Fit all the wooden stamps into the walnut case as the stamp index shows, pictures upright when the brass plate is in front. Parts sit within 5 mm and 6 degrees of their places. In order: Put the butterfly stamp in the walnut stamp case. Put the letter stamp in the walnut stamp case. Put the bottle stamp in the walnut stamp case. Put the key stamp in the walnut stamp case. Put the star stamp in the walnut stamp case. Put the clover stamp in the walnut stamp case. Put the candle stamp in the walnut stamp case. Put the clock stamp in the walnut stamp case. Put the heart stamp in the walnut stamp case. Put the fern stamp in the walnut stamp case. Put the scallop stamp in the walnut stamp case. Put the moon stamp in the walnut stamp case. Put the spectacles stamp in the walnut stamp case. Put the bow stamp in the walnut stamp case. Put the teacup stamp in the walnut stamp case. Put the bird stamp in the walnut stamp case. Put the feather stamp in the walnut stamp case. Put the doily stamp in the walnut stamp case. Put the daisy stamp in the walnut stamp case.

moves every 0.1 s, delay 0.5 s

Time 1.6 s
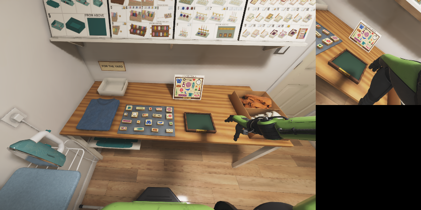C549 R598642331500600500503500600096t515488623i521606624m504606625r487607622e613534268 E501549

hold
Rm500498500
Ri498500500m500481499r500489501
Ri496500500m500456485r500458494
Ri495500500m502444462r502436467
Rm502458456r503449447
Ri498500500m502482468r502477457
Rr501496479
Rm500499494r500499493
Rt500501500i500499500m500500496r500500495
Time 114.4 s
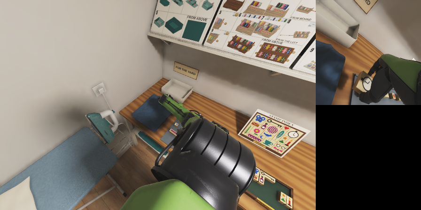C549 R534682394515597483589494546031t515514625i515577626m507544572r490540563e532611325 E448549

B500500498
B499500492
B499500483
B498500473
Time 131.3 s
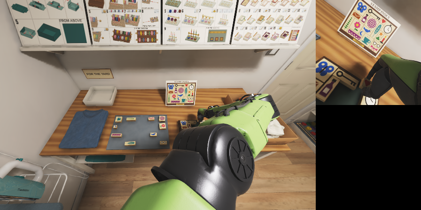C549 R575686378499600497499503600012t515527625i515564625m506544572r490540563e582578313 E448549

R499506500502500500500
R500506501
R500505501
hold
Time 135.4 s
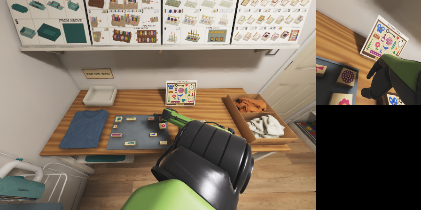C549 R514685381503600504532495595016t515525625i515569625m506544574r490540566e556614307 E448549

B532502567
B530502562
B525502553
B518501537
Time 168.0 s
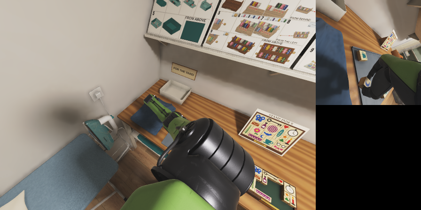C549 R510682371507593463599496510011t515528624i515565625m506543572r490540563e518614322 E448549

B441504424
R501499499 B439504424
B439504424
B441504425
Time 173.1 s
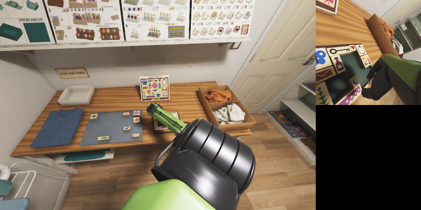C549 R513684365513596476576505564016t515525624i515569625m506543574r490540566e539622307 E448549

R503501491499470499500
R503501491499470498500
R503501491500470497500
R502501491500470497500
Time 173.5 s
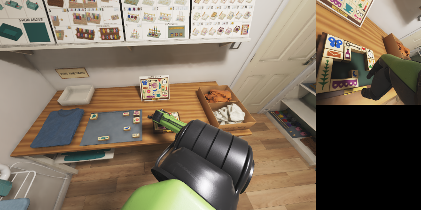C549 R515684361521596483539508592016t515525624i515569625m506543574r490540566e553619301 E448549

R503501491500469497500
R503501490501469498500
R504501490501470498500
R504500490501470498500
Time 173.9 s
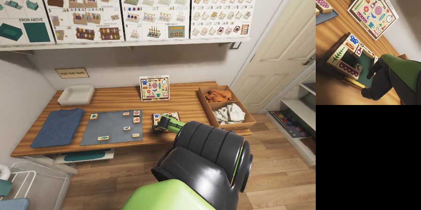C549 R517684359528596492500508600016t515525624i515569625m506543574r490540566e564613298 E448549

R504500491501470499500
R505501491501471500500
R506501491501474501500
R505500492500477502500
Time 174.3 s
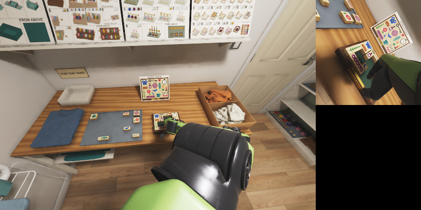C549 R519685355533594509450509586016t515525624i515569625m506543574r490540566e574605297 E448549

R504500494500481503500
R503500496500486502500
R502499498500492501500
hold
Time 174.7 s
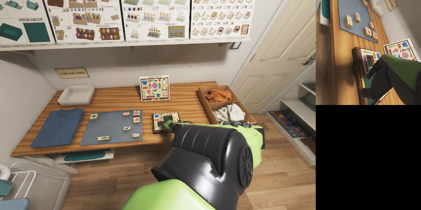C549 R520685352526593524419508557016t515525624i515569625m506543574r490540566e581594300 E448549

hold
R500500499
hold
hold
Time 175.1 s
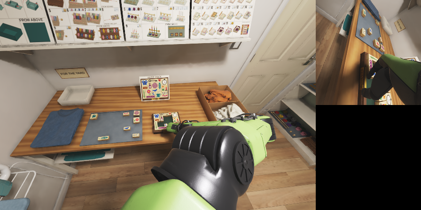C549 R521685350518594529408506538016t515525624i515569625m506543574r490540566e583588303 E448549

R500500500 B501500504
B502500514
B505500529
B507500544
R498500501 B509500556
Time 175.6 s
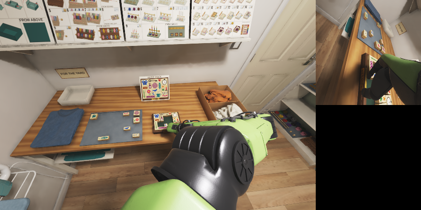C549 R521685350518594529408506538016t515525624i515569625m506543574r490540566e583588304 E448549

R498499500 B511501565
B512501571
B511501572
B511501569
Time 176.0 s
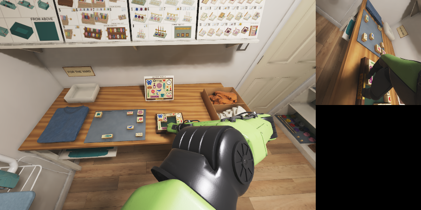C549 R521685350517594529408505538016t515525624i515569625m506543574r490540566e583588304 E448549

B511501563
B509501554
B507500543
B504500528
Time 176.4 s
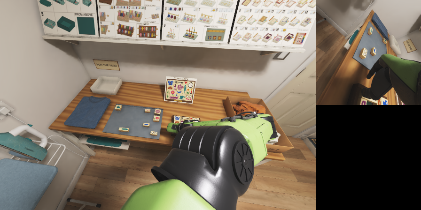C549 R521685350518594529408506538016t515525624i515569625m506543574r490540566e586588301 E448549

R501500499 B502500513
R502500499
hold
hold
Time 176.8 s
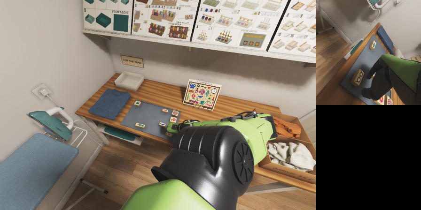C549 R521685350518594529408506538016t515525624i515569625m506543574r490540566e585588302 E448549

hold
R500503500t500497500i500503500
R501506500501500501500t500488500i500511500
R501507500t501485500i500514500
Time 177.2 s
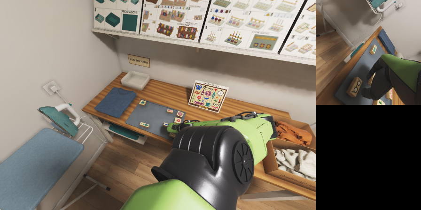C549 R521685350518594529408506538016t515525624i515569625m506543574r490540566e583588304 E448549

R500507501501500501500
R500508501501500501500t500494500
R500508500501500501500
R500507500501500501500
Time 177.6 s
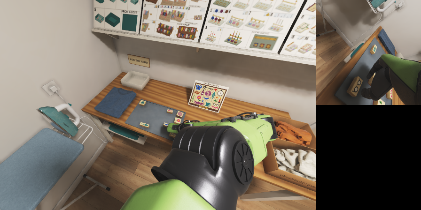C549 R522686350517594529408505538021t515522624i515573625m506543574r490540566e583589302 E448549

R500507500
R500508500501500500500
R500508500501500500500
R500507500501500501500
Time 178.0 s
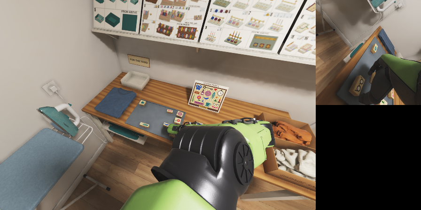C549 R522690350515594531408502538038t515510624i515583625m506543574r490540566e582593299 E448549

R500507500
R500508499501500500500
R499507499
R500504500501500500500
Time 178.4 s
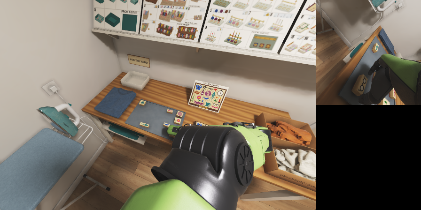C549 R522693350515593533408501538038t515510624i515583625m506543574r490540566e581597295 E448549

hold
R500500500
hold
Rt500506500i500496500
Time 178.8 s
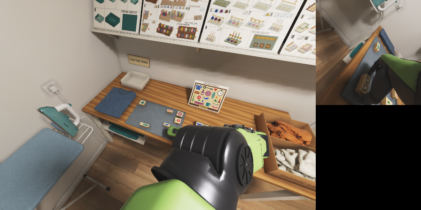C549 R522696350515593534408500539038t515510624i515583625m506543574r490540566e580601293 E448549

Rt500507500i500495500
Ri500495500
Rt500504500i500495500
Rt501500500i500498500
Rt500501500m500500499r500500499
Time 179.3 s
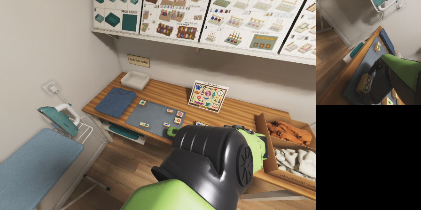C549 R522696350515593534408500538037t515511624i515583625m506543574r490540566e579601292 E448549

R500498500m500500498r500500498
R500490500499500500500t500503500i500498500
R500481501497500499500m500500498
R499472502496503497500
R498468503495507495500r500500499
R497476506496517496500
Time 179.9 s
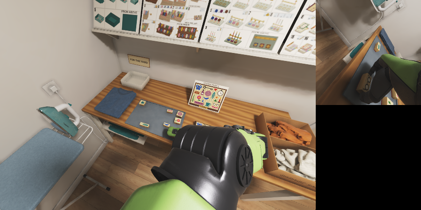C549 R522696350515593534408500538031t515515624i515579625m506543574r490540565e580601293 E448549

R497488509499526497500
R497495510501531498500
R498498510501532499500
R498500511501532500500
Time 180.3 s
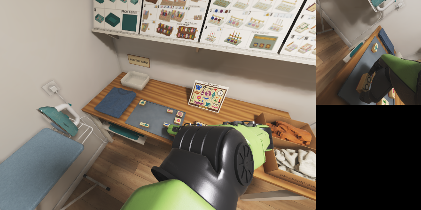C549 R522687351518594529409505541031t515515625i515579626m506543572r490540564e583589303 E448549

R497500512500532500500
R497499512500532500500
R498499512500532500500
R500499512500531500500
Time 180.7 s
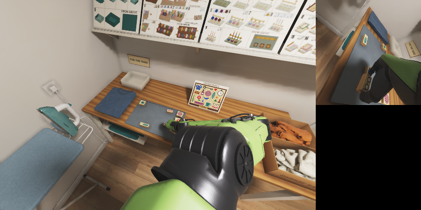C549 R521682354531593518432509573031t515515625i515579626m506543571r490540563e579596302 E448549

R500498512501531501500
R500498512501532500500
R500499512501532500500
R500499511501531500500
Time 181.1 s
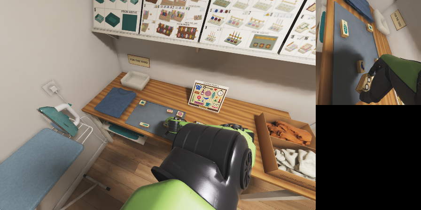C549 R520682359535594499480508598031t515515625i515579626m506543571r490540563e569609299 E448549

R500498511502531499500
R500499511502532498500
R501499511501532497500
R501499511501531496500
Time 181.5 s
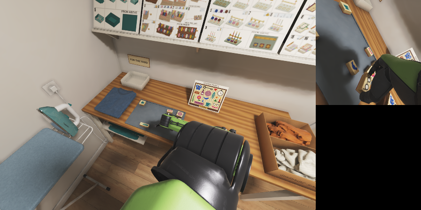C549 R520682362531594486521507597031t515515625i515579626m506543571r490540563e556616303 E448549

R500499511501530496500t499502500
R500499510500527496500
R501499508500523496500
R501499507500519496500
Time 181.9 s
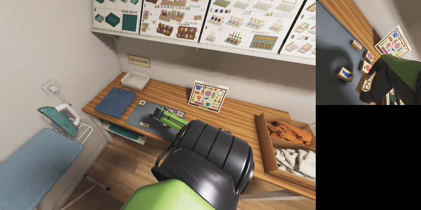C549 R519682367522594474569504572031t515515625i515579626m506543571r490540563e542620309 E448549

R500499505499515497500
R500499502499509498500
hold
hold
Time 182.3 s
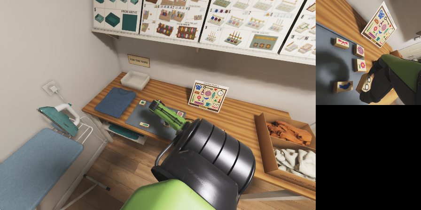C549 R519682371516593466592498539031t514515625i515579626m506543571r490540563e528618318 E448549

hold
B500500493
B500500482
R501500501 B500500468
